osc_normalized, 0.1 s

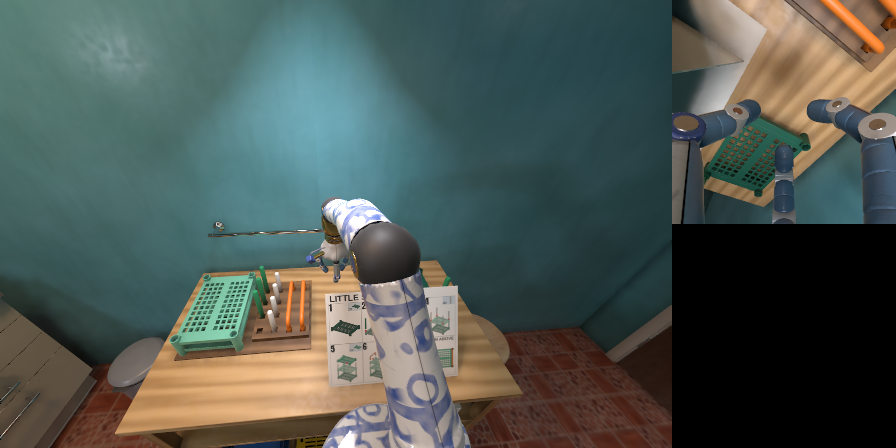R 572 104 259, 4 0 -100, 100 7 4, 45, tips 0 -31 147, 26 15 146, -26 15 146. Base. Camera 29 144 826, 82 -7 -56, -8 -100 0

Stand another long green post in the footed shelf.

[0.005, 0.143, -0.009, 0.007, 0.000, 0.057, 0.37, 0.000, 0.000, 0.000, 0.000, 0.000, 0.000, 0.000, 0.000, 0.000, 0.000, 0.000, 0.000]
